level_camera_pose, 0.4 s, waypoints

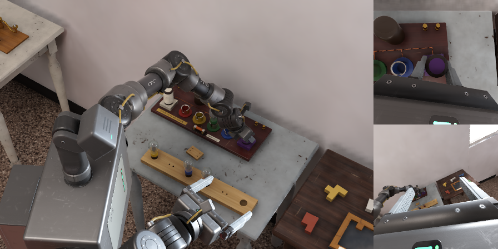R 74 1077 697, 66 32 68, 69 12 -72, 110. L 213 1729 1411, 39 86 31, 63 0 -78, 42. Base. Camera 1798, -1 76 65, 100 1 0
R518769424566532568569512428110 L553932603539586531563500422042 B500500500

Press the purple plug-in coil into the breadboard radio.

L553932602539586531563500422059
